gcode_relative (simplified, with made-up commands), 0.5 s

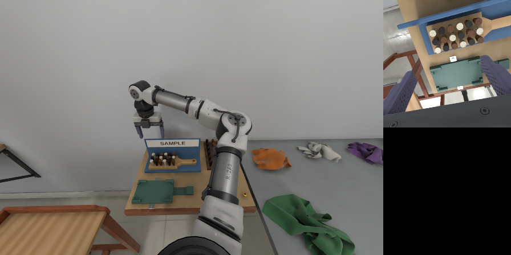R 720 216 242, 0 -1 -100, 5 -100 1, 93. Base. Camera 257 4 647, 80 3 -60, 4 -100 0

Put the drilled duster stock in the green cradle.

G91 G1 X104.3 Y-19.9 Z-23.1 A0.0 B-0.1 C0.5 S93.0
